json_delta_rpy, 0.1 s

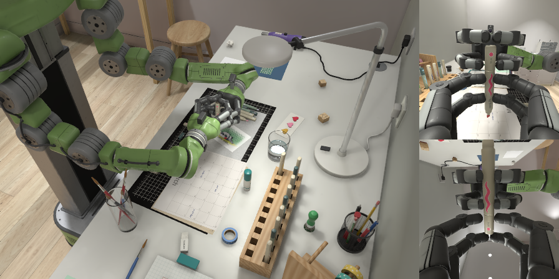R 554 79 246, 0 100 1, -100 0 0, 16, tips 18 -17 130, 18 16 129, -18 9 131, -18 -8 131. L 553 60 187, 0 -100 0, -100 0 2, 8, tips 18 12 130, 18 -12 129, -18 -12 130, -18 13 130. Base. Camera 887 -674 973, -30 61 -73, 91 41 -4

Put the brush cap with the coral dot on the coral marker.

{"right": {"position": {"x": 0.1, "y": -1.7, "z": 0.4}, "grip": 0.27, "thumb": {"thumb_x": 0.0, "thumb_y": 2.6, "thumb_z": 0.9}, "index": {"index_x": 0.0, "index_y": 1.1, "index_z": 1.0}}, "left": {"grip": 0.00}}
